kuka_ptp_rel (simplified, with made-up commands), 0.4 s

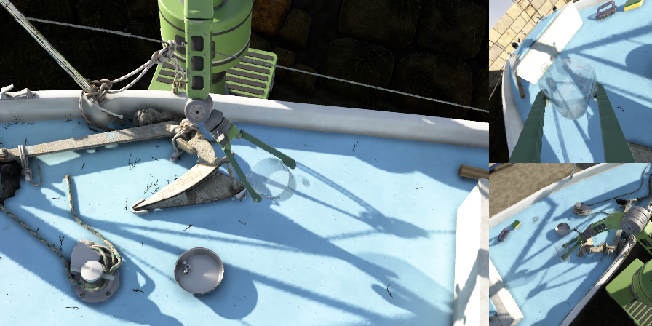R joints -14 50 99 96 45 -108, 707 387 196, 25 79 -57, 69 -55 -47, 122. Torso joints 112. Camera 1634 431 1747, -53 -8 -85, -22 97 5

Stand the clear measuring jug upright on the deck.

PTP_REL {A1 -2.82, A2 0.92, A3 6.22, A4 8.71, A5 -1.21, A6 -26.13}
GRIP(99.9)
